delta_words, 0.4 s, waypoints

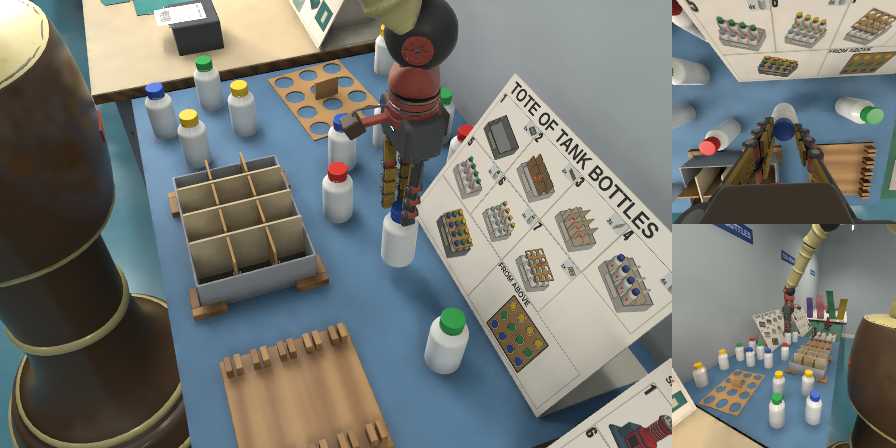R 96 611 582, 1 100 0, 32 -1 -95, 31. Base. Camera 777, 0 75 66, 100 0 0

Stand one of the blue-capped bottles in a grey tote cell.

R left 131 up 62 near 18 tipaway 0 close 8 B500500500
